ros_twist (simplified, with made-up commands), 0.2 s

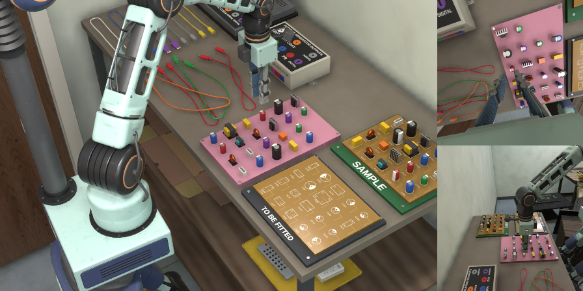R 506 247 88, 0 0 -100, 7 -100 0, 25. Camera -176 -1094 1312, 28 68 -68, 89 -44 -7

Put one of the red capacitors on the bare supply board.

twist: {linear: {x: 0.005, y: -0.015, z: -0.026}, angular: {x: 0.00, y: 0.00, z: 0.00}}
gripper: {position: 0.025}
